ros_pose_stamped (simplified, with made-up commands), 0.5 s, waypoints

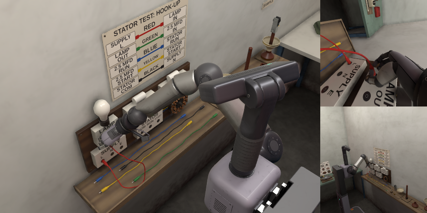R 553 112 212, 54 -3 -84, 6 100 0, 6, tips 14 26 89, 15 53 90, 5 37 61, -8 34 55. Base. Camera -167 515 1181, 52 -50 -70, -70 -71 -1
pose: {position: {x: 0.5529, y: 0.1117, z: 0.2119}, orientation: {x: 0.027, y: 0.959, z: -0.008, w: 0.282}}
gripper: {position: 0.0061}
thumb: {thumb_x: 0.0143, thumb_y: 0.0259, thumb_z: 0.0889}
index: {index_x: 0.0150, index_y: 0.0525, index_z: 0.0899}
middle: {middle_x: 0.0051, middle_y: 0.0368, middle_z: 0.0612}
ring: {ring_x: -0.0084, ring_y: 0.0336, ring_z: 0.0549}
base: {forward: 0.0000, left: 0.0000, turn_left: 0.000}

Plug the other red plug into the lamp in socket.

pose: {position: {x: 0.5572, y: 0.1103, z: 0.2139}, orientation: {x: 0.016, y: 0.906, z: -0.008, w: 0.424}}
gripper: {position: 0.0105}
thumb: {thumb_x: 0.0144, thumb_y: 0.0232, thumb_z: 0.0906}
index: {index_x: 0.0140, index_y: 0.0555, index_z: 0.0919}
middle: {middle_x: 0.0054, middle_y: 0.0368, middle_z: 0.0623}
ring: {ring_x: -0.0084, ring_y: 0.0336, ring_z: 0.0557}
base: {forward: 0.0005, left: 0.0005, turn_left: -0.001}
